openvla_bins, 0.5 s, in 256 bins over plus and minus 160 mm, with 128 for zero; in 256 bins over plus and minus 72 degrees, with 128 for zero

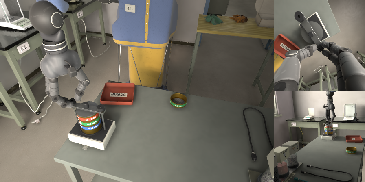R -217 24 620, 1 77 63, -79 40 -47, 13, tips 0 -18 177, 15 15 178, -15 19 178. Base. Camera 580, -1 -77 -63

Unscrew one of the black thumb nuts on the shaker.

128 126 125 129 159 153 55 128 119 128 128 137 128 128 132 128 128 128 128
